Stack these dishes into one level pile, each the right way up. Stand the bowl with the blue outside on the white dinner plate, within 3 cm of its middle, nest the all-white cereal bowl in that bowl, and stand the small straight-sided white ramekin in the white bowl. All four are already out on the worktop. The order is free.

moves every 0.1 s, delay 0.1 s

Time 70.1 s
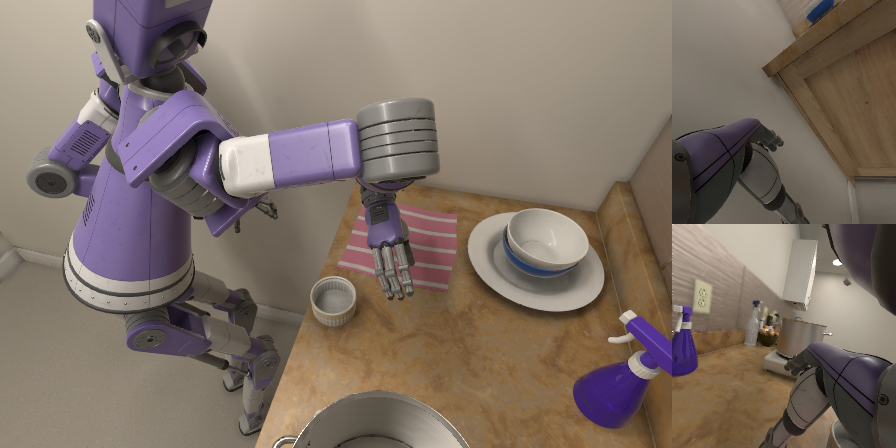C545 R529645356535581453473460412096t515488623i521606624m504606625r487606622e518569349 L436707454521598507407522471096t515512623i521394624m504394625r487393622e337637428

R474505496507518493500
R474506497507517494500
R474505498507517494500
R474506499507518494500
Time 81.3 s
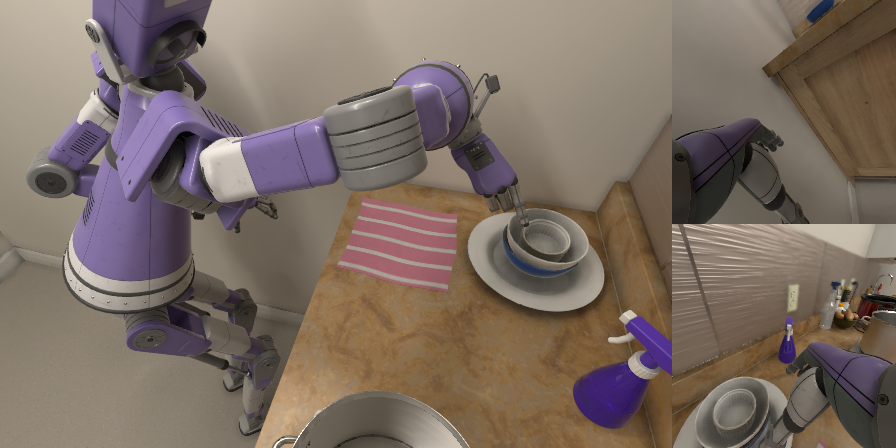C545 R575620378550586510520500402066t515491624i515601625m506543574r490540566e510559337 L436707454521598507407522471096t515512623i521394624m504394625r487393622e337637428

done
